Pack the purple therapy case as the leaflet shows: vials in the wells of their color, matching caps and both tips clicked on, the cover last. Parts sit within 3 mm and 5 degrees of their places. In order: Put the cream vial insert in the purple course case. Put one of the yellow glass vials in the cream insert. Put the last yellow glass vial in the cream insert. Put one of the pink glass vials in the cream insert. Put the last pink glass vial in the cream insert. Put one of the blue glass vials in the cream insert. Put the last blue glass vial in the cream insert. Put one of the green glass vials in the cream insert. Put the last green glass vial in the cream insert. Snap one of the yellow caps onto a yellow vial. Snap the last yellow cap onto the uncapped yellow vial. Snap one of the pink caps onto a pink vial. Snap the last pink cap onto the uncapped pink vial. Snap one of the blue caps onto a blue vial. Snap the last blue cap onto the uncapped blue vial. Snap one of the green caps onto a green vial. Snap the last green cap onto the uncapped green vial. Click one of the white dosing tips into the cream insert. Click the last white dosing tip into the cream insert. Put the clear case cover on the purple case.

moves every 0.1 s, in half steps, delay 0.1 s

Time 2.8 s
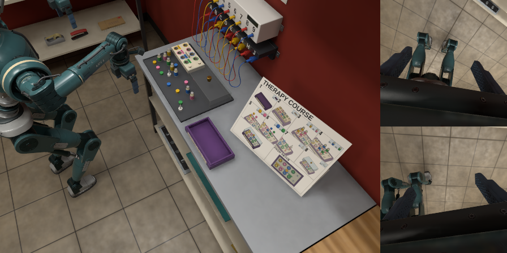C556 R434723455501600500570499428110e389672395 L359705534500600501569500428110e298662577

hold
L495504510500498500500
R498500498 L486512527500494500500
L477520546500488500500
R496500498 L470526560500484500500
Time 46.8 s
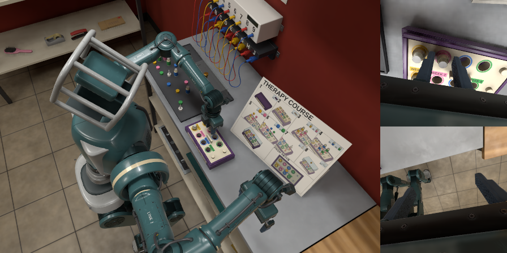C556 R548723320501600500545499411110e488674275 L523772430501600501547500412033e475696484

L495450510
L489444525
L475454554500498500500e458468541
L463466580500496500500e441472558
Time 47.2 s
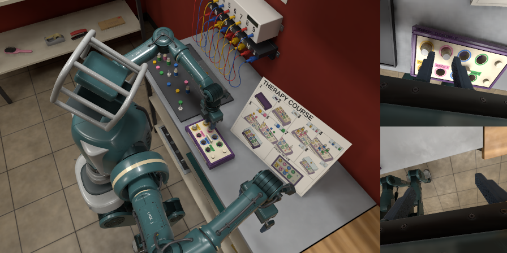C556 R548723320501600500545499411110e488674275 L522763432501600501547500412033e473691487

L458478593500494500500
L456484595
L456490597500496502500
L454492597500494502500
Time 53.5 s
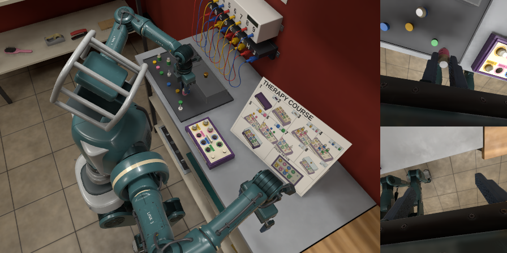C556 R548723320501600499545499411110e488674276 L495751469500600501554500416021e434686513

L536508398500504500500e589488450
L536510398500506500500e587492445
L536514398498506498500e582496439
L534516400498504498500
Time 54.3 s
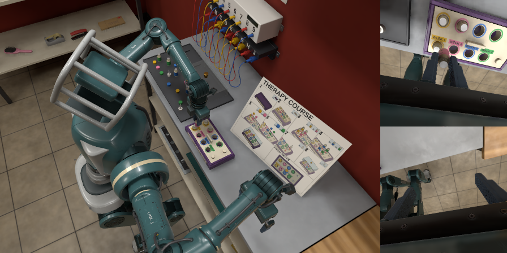C556 R548723320501600499545499411110e488674276 L508757428500600501548501412021e468685489

L507508482
hold
hold
hold
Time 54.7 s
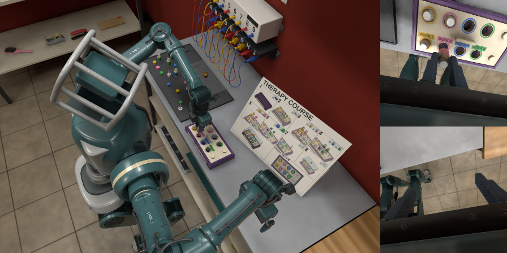C556 R548723320501600500545499411110e488674276 L510759424501600500547500412021e472686486

hold
hold
L498500502
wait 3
L500514500
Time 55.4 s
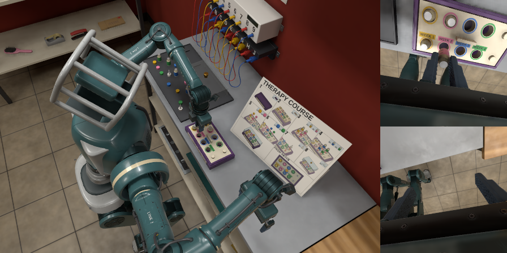C556 R548723320501600500545499411110e488674275 L510759424501600500547500412021e471686486

L500530500
L500534498
L500528500
L500524500
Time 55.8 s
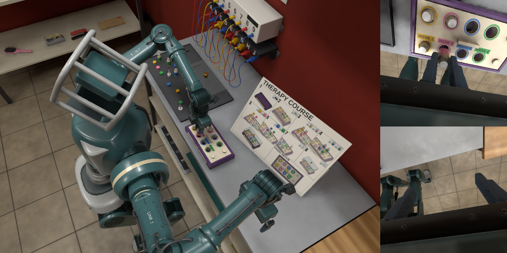C556 R548723320501600500545499411110e488674275 L510764424500600500547500412021e472689486

L500522500e506504494
L500524500
L500524500
L500522500
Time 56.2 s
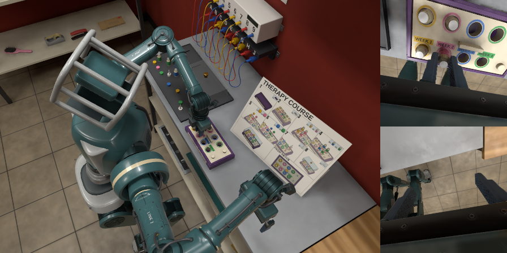C556 R548723320501600500545499411110e488674275 L510769424501600500547500412021e473690485

L500514500500500500512
hold
hold
L500500500
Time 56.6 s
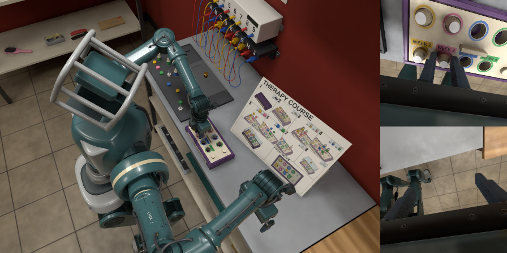C556 R548723320501600500545499411110e488674275 L510772424500600500547500412030e474692485

hold
hold
L500484500
L500466502
L498450508
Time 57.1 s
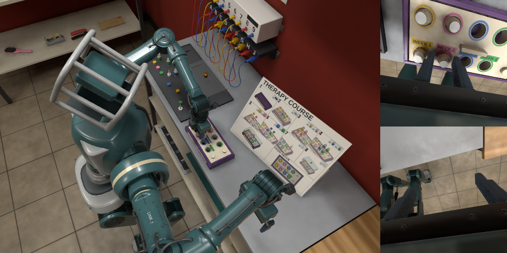C556 R548723320501600500545499411110e488674275 L510771424500600500547500412033e474691485

L495446524
L489456557
L483474589
L480490605e432496566
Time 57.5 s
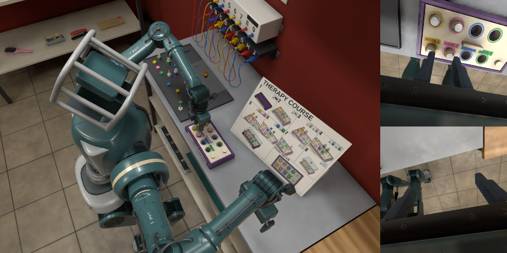C556 R548723320501600500545499411110e488674275 L509761429501600500547500411033e468687490

L481496607
L481500607
L481504607
L479508608
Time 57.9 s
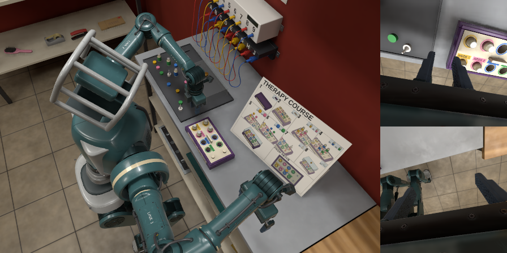C556 R548723320501600500545499411110e488674275 L505759452501600500547500411033e453687504

L478508606e428512538
L480510605e432512532
L482512603e439516526
L484516593e451518519
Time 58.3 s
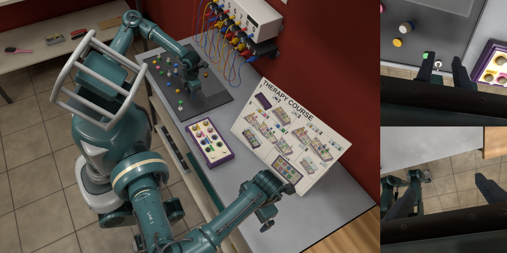C556 R548723320501600500545499411110e488674275 L501761474501600500546499411033e437691513

L487518575
L489516555
L492512537
L497506518
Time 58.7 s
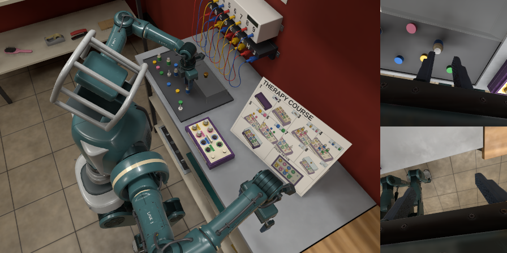C556 R548723320501600500545499411110e488674275 L498764491501600500546499411033e428694517

hold
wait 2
L500500500
L500502500
L500516500
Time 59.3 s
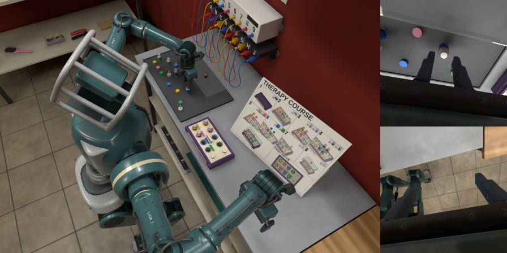C556 R548723320501600500545499411110e488674275 L498765493501600500546500411033e427695517

L500530500
L500536500
L500534498500498500494
L500524500
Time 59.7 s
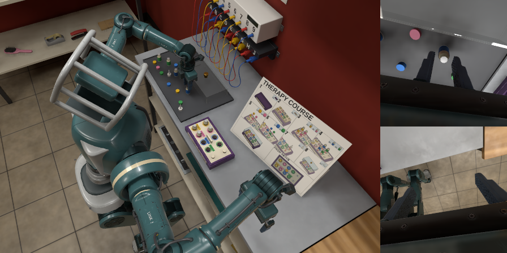C556 R548723320501600500545499411110e488674276 L498770493501600500546500411033e428697517

L500514500
L500506500500500500494
hold
L500500500500500500494
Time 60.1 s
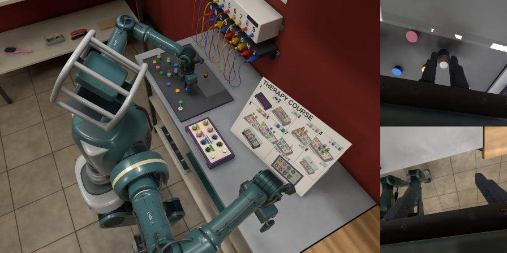C556 R548723320501600500545499411110e488674276 L498773493501600500547500412022e429698517

hold
L500500500500500500494
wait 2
L500486498
L502470494
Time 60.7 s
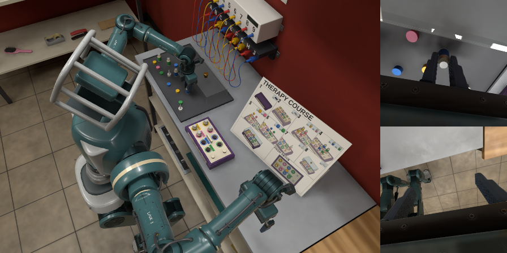C556 R548723320501600500545499411110e488674275 L498773493501600500547500412021e429698517

L509456481
L518452463e523470489
L526452440
L533458422
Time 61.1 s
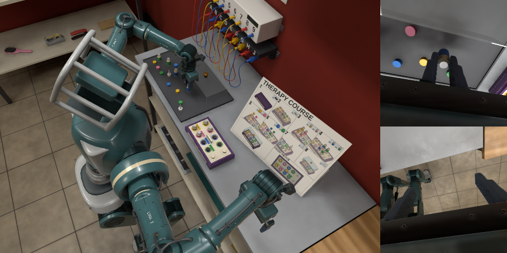C556 R548723321501600500545499411110e488674275 L499765489501600500547500412021e430695516

L537468412500502500500
L537476410
L539482409
L538486407e571480454
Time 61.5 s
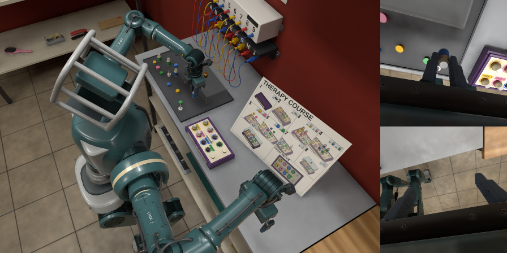C556 R548723320501600499545499411110e488674276 L507758471500600501547501411021e443690510

L540490407
L540492407
L538496407
L538500407
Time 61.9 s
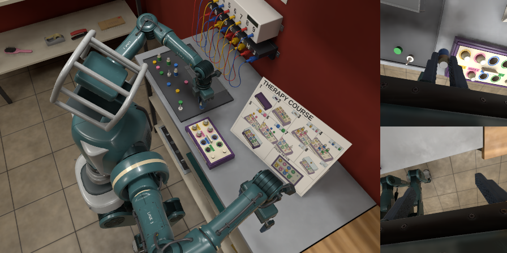C556 R548723320501600499545499411110e488674276 L515756452500600501547501412021e459687500

L539502409
L539506409e558500428
L533510420
L528510436
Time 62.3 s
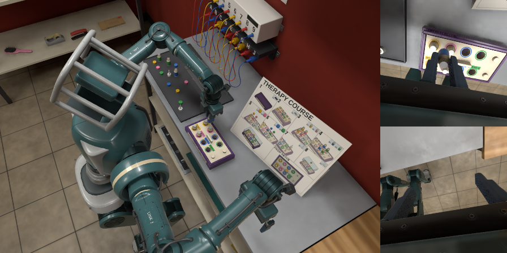C556 R548723320501600499545499411110e488674276 L523756432500600501547501412021e472687486

L521510455
L514510469
L507508484
hold
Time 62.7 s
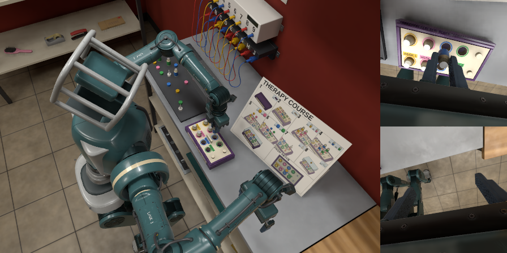C556 R548723320501600499545499411110e488674276 L527759422500600501547501412021e478689477

L500500500
hold
L500502500
L500514500
L500528500
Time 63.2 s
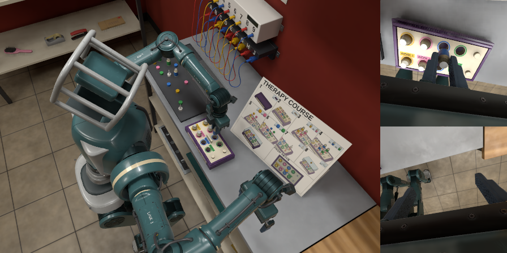C556 R548723320501600500545499411110e488674276 L528759421501600501547500412021e479689476

L500532500
L500528500
L500524500
L500522500
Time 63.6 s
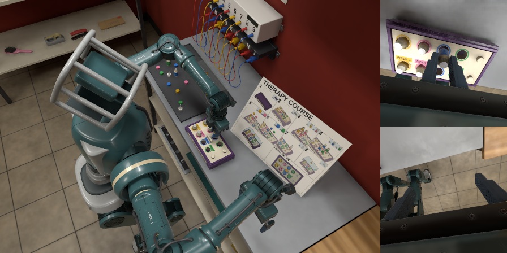C556 R548723320501600500545499411110e488674276 L528765421501600501547500411021e479692476

L500524500
L500526500
L500522502
L500514500500500500512
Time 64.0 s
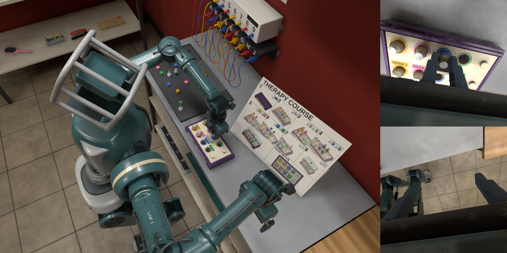C556 R548723320501600500545499411110e488674276 L528770421500600501547500411021e480695476

L500506500
hold
hold
hold
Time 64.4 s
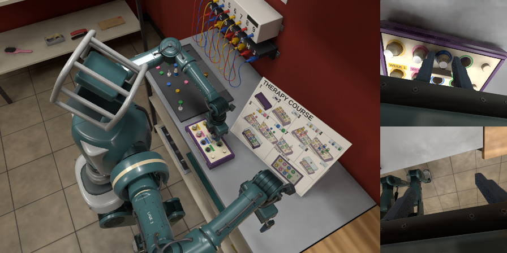C556 R548723320501600500545499411110e488674276 L528772421501600501546500411033e481696476

hold
L500484500
L498468502
L495452510
L489446525
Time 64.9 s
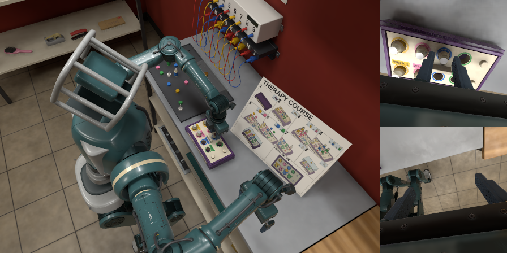C556 R548723320501600500545499411110e488674276 L528768421501600501547500411033e480694476

L477456553e467468544
L465470580e450470565
L458482593
L456488595
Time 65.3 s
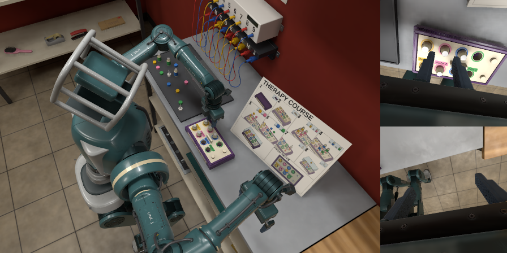C556 R548723320501600500545499411110e488674275 L522759434501600501547500412033e473688485

L456492595
L456496595
L458498595
L458498597e423500553
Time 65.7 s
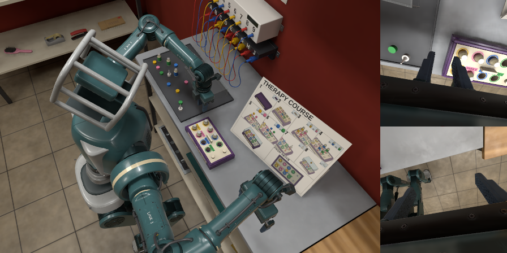C556 R548723320501600500545499411110e488674275 L513758454501600500546500411033e458687500

L458500597
L458500595
L456504595
L456504595
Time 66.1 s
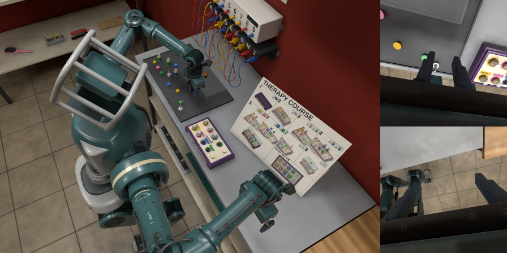C556 R548723320501600500545499411110e488674275 L504758474501600500546500411033e442689511

L458506595e425512525
L458506595
L458508595
L458510595
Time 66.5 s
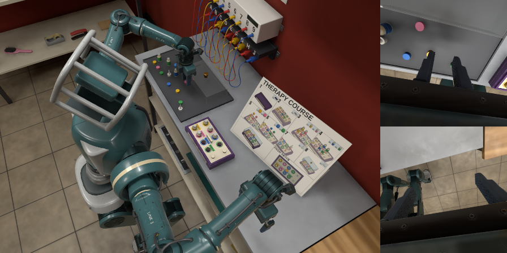C556 R548723320501600500545499411110e488674275 L495759494501600500546500411033e425692517

L458514595
L458516593
L463518582e458512503
L470518566
